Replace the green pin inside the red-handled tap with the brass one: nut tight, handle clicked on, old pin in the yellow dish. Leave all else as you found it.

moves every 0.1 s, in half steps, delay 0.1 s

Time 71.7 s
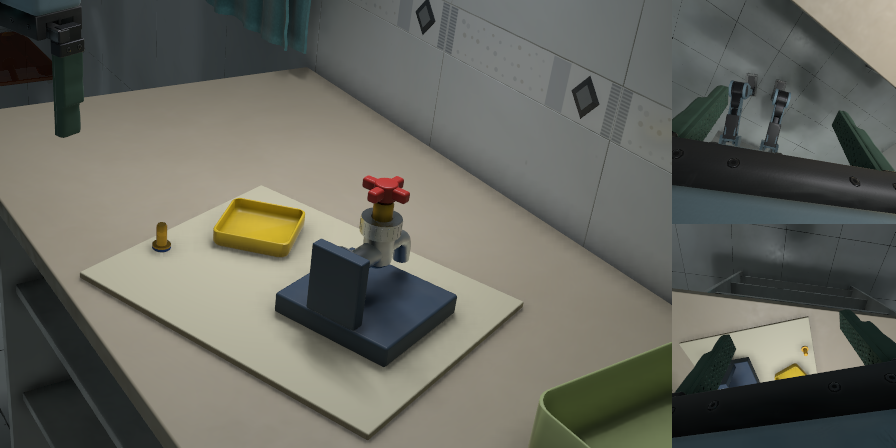C529 R439591456500600500419500558110e418552384 L377581526500600500581500442110e310550556

hold
B500498500
B501494500
B503488500
B504482500
B505476500
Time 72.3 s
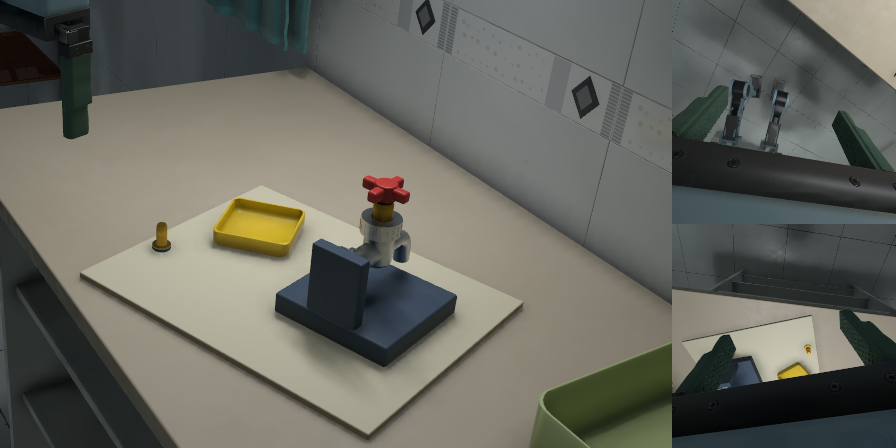C529 R442591455500600500419500558110e421552383 L380581525500600500581500442110e313550555

B506471501
B507468501
B507467500
B507466500
B507465500
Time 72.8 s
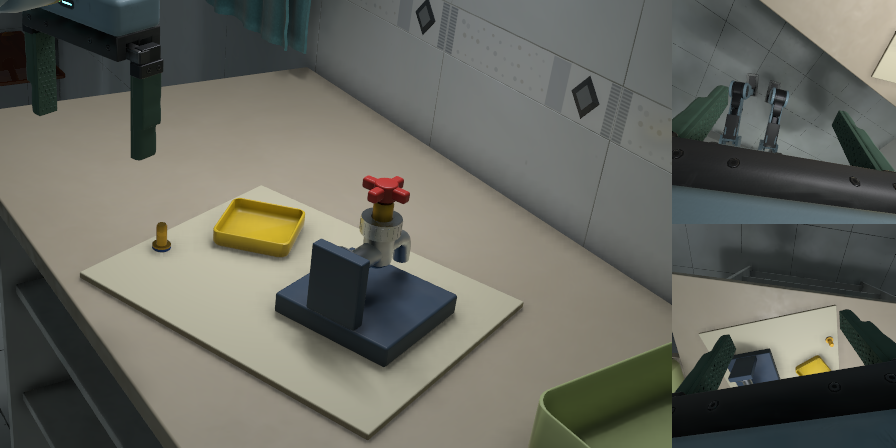C529 R458591448500600500419500558110e435552376 L396581518500600500581500442110e327551548

B507466501
B506469501
B506472500
B505476500
B504481500
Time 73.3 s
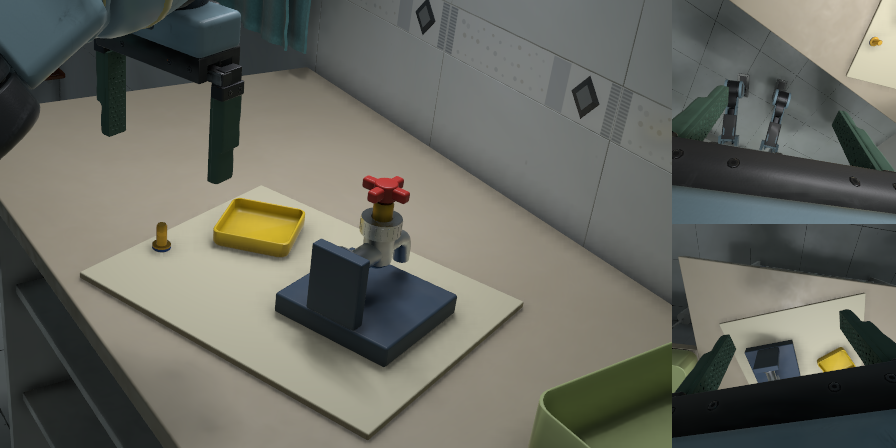C529 R474591441500600500419500558110e452552369 L412581511500600500581500442110e343551541

B503487500
B501493500
hold
hold
hold
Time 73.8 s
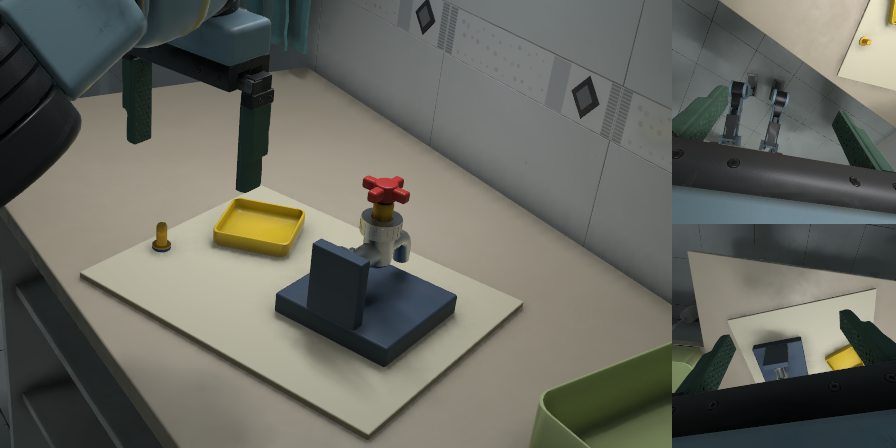C529 R478591439500600500419500558110e458552366 L416581509500600500581500442110e349550538

hold
hold
hold
hold
R523504520500500500475 L469500523
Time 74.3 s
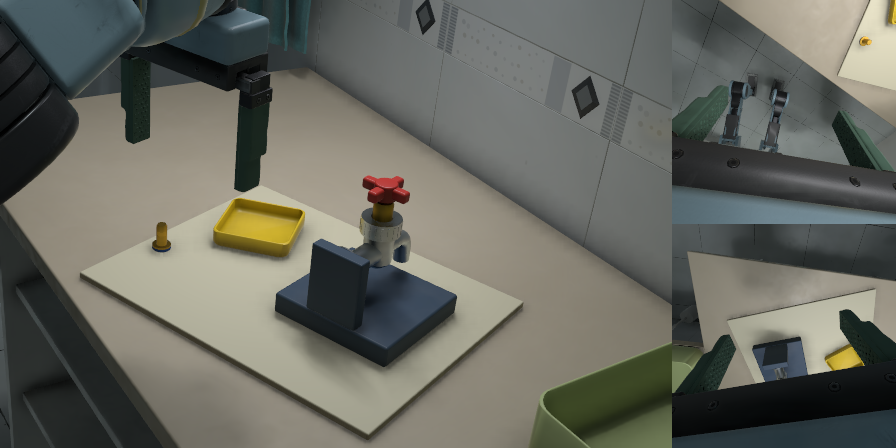C529 R478591439500600500419500558110e457552366 L416581509500600500581500442110e349550538

R550506540 L439500543
R566508557 L427500553
R574510563 L435502546
R578514563 L463500526
R578514563 L489500508
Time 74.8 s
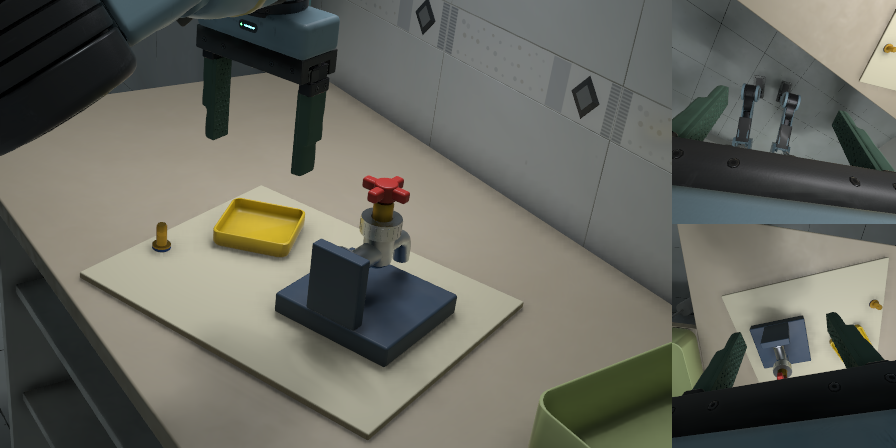C529 R493593452500600500418500558085e463547379 L401581520500600500581500442110e336552549

R580514564501502498500 L500500500
R580516564
R579518566
R577520562
R567524553e526530579
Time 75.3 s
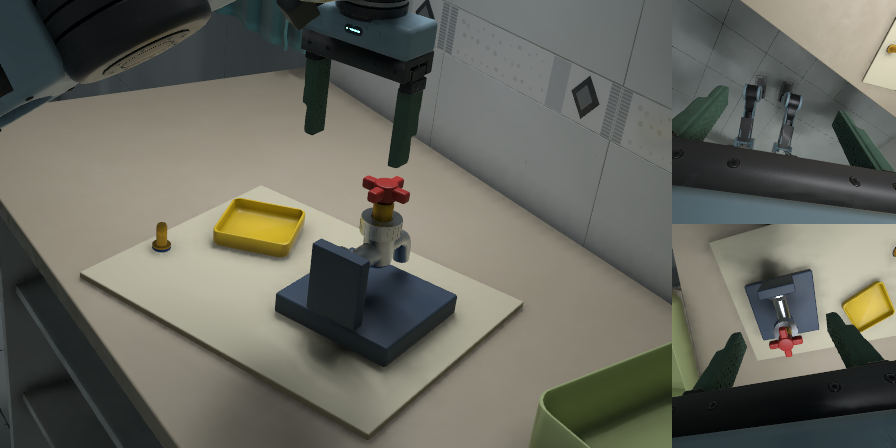C529 R515598469500600500419500559085e470545403 L401581520500600500581500442110e335553550

R551526541
R529518523
hold
R500498500
hold
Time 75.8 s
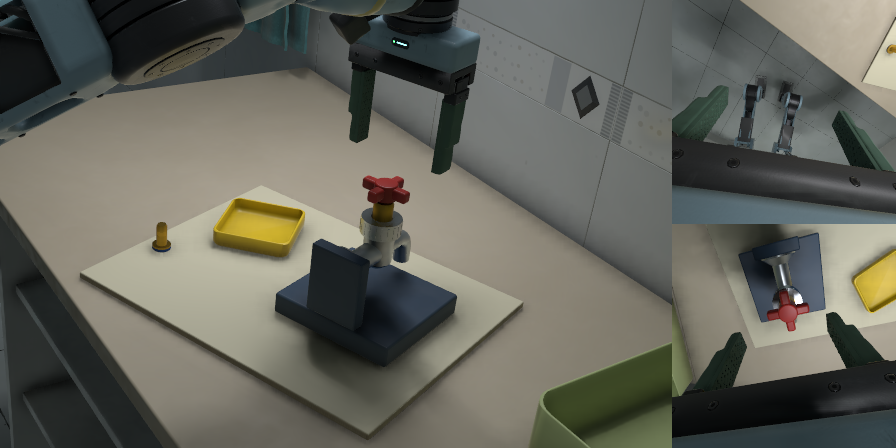C529 R524602476500600500419500558085e474551418 L401581520500600500581500442110e335553550

R500502500500500500485
R494512499
R487522498
R490534497
R496542500
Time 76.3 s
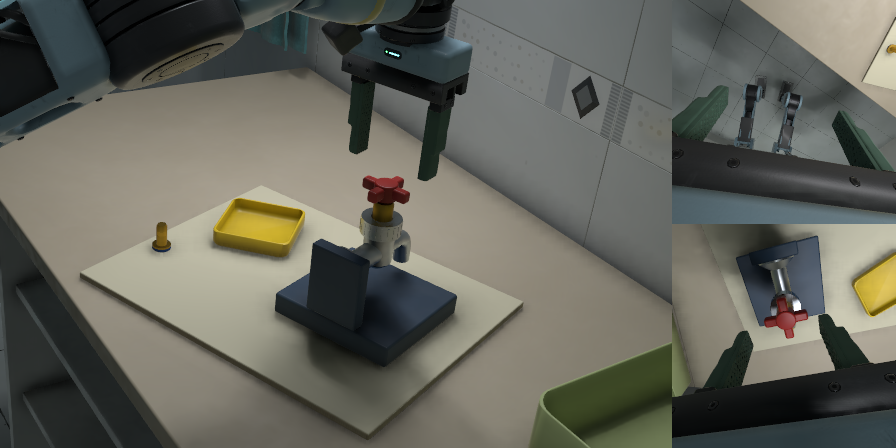C529 R522605476500600500419500558070e474551416 L401581520500600500581500442110e335553550

R500542500
R500530500
R500516500
hold
hold
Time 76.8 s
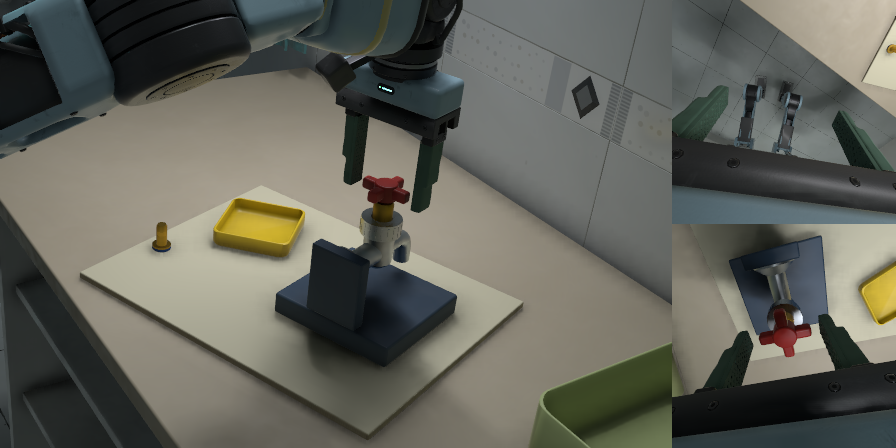C529 R522613476500600500419500559070e476553414 L401581520500600500581500442110e335553550

R500500500500500500460
R498500499500500500460
R498500499500500500460
R500498500500500500460
R500498500500500500490
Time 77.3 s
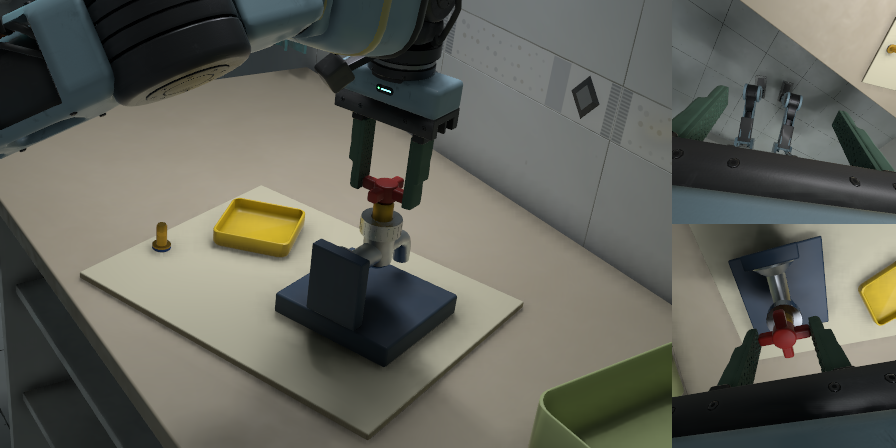C529 R522613476500600500419500559051e476553414 L401581520500600500581500442110e335553550

R500498500500500500490
R500498500500500500490
hold
hold
hold
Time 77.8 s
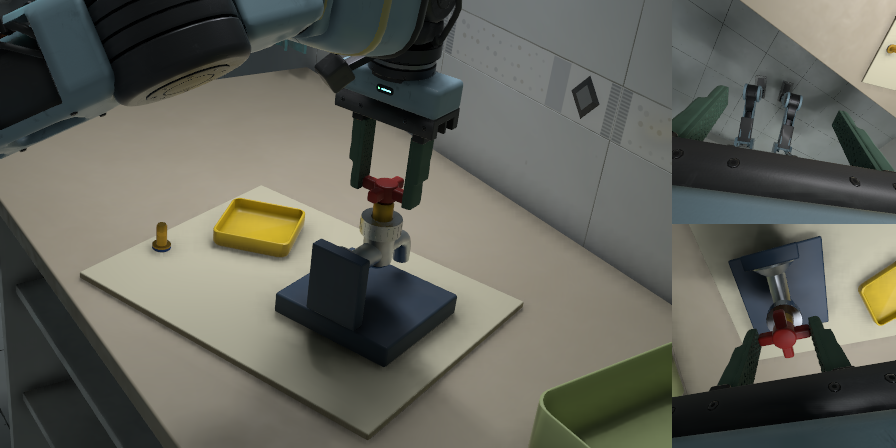C529 R522613476500600500419500559051e476553414 L401581520500600500581500442110e335553550

hold
hold
hold
hold
hold
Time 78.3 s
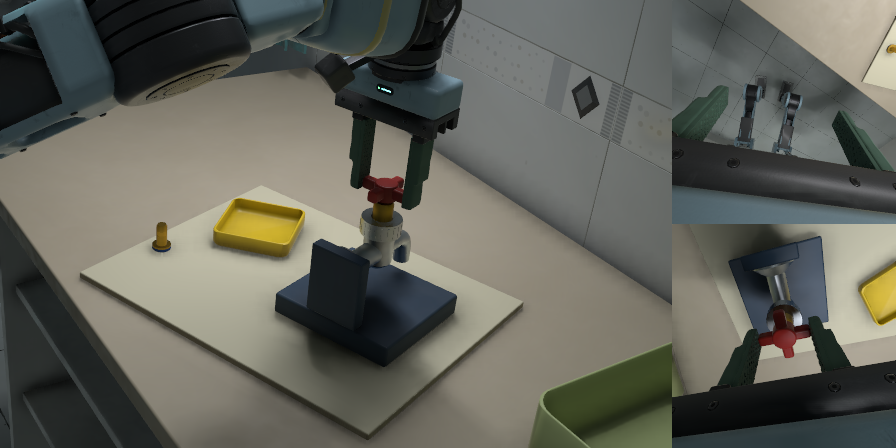C529 R522613476500600500419500559051e476553414 L401581520500600500581500442110e335553550

R500484500
R500470500
R500454500
R493442501
R465474503
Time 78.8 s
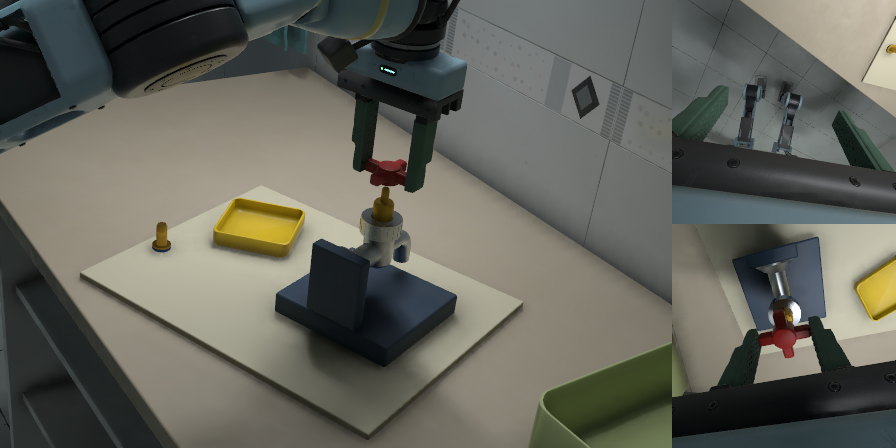C529 R522607476500600500419500559051e475552415 L401581520500600500581500442110e335553550

R434498508
R410518507
R398534508
R403550508
R412562508e495494488
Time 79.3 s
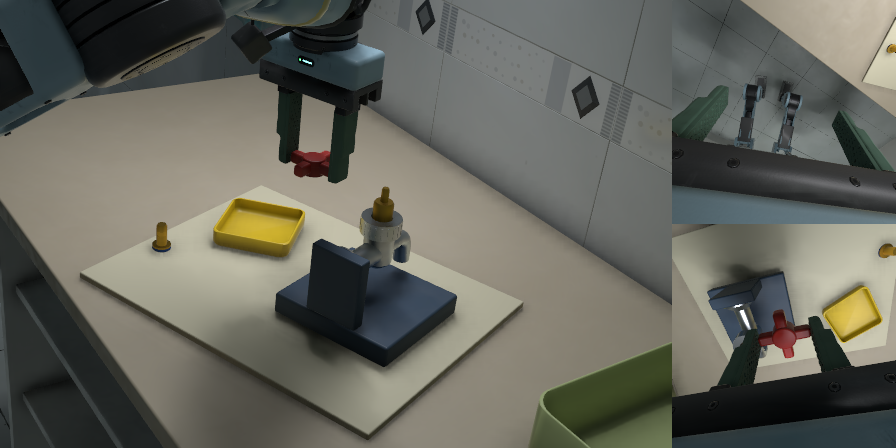C529 R501610478501600500419501559051e472548408 L401581520500600500581500442110e335553550

R420574508e498498499
R429582508e503504508
R445592504e510512516
R461598503e514518522
R477588502e515520525
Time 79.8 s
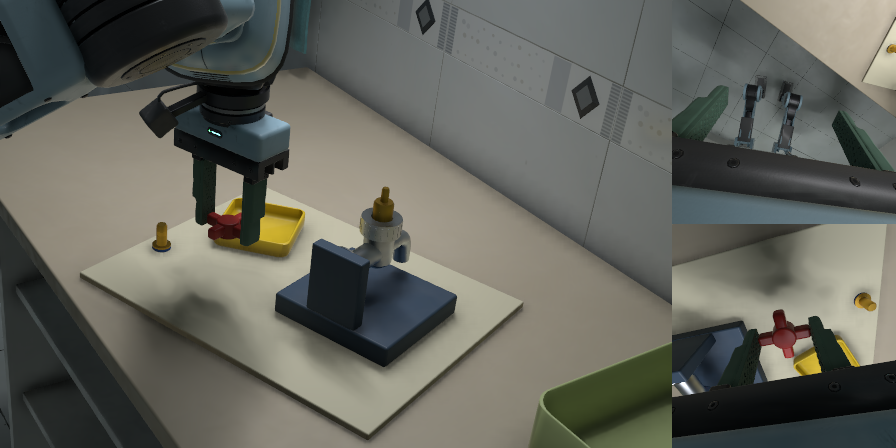C529 R482632480500600499419501559051e472548409 L401581520500600500581500442110e335553550

R488572501e514520522
R497546501e509514518
R500528500e505508509
R500514500e503504504
Re502502501
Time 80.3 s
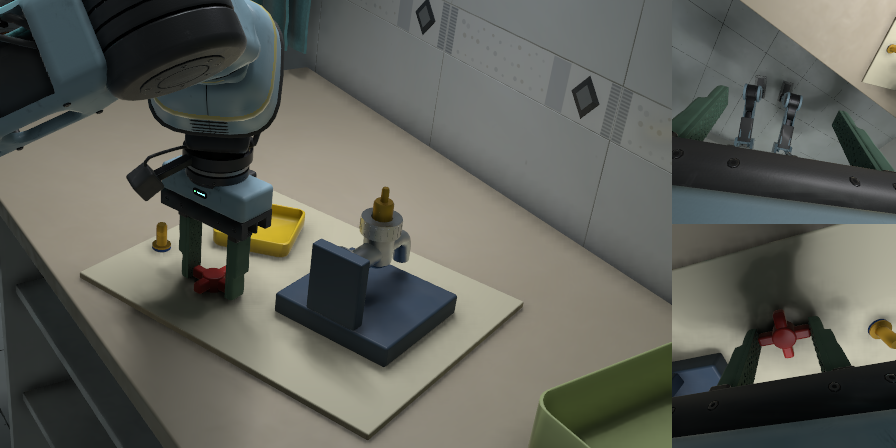C529 R480647480500600500419500559051e475552414 L401581520500600500581500442110e335553550

hold
hold
R501502498500500500515
hold
R500502500
